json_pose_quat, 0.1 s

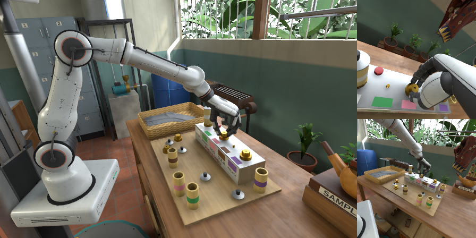R 693 207 136, 0 1 -100, 100 0 0, 22, tips 20 43 176, 34 87 178, 9 87 177, -14 61 79, -31 59 72. Base. Camera 518 -566 568, -3 91 -42, 100 0 -7
{"arm": {"position": [0.693, 0.207, 0.136], "rotation": [0.002, -0.706, -0.708, -0.003], "gripper": 0.022, "thumb": [0.020, 0.043, 0.176], "index": [0.034, 0.087, 0.178], "middle": [0.009, 0.087, 0.177], "ring": [-0.014, 0.061, 0.079], "little": [-0.031, 0.059, 0.072]}, "base": [0.000, 0.000, 0.000]}

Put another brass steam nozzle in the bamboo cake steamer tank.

{"arm": {"position": [0.693, 0.209, 0.137], "rotation": [0.001, -0.795, -0.606, -0.003], "gripper": 0.008, "thumb": [0.023, 0.057, 0.172], "index": [0.032, 0.081, 0.176], "middle": [0.009, 0.079, 0.174], "ring": [-0.015, 0.060, 0.079], "little": [-0.030, 0.059, 0.073]}}
